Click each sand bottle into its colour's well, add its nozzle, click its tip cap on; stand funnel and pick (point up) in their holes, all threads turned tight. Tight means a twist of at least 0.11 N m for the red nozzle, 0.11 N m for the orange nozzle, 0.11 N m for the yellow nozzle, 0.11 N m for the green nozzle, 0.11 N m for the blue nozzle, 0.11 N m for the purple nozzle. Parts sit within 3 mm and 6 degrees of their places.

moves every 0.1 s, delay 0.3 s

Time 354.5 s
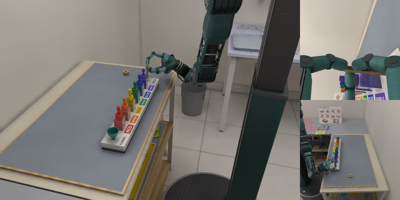C532 R495645558404498474509592461011t500486635i511506635m486508635e558630510

R500509500i494500496
R500506501i494500496
Ri494501497
Ri494501497
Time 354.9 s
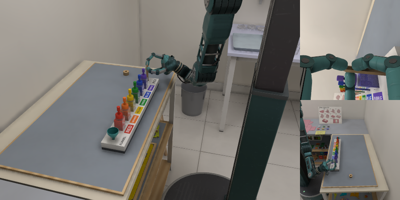C532 R495647558404498474509591460011t500486635i511506635m486508635e557629511

Ri494501497
Ri494501497
Ri494501497
R500503500i494501497
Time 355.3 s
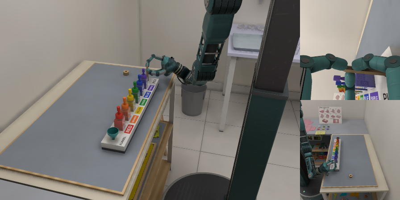C532 R495649559404499474510591460012t500486635i511506635m486508635e557629512

R500507500i494501497
R500508500i494501497
R500508500i494501497
R500506499i494501497
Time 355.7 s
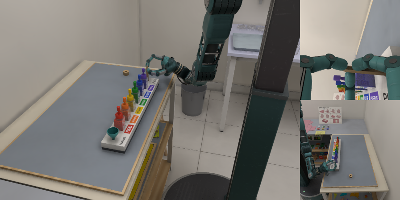C532 R495650558404499474510591460012t500486635i511506635m486508635e557628513

Ri494501497
Ri494501497
Ri494501497
Ri494501497
